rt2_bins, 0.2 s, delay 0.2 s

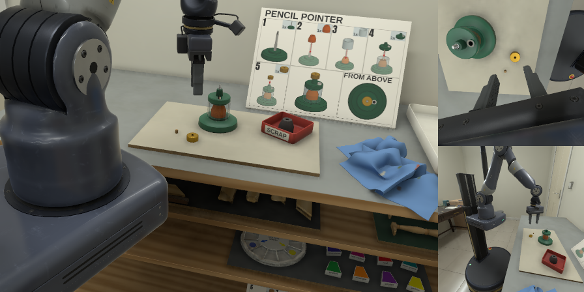R 474 91 144, 0 0 -100, -73 -68 0, 44. Base. Camera -215 -417 451, 74 47 -47, 56 -83 5

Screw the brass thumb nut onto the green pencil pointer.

0 127 128 98 128 128 137 154 128 128 128
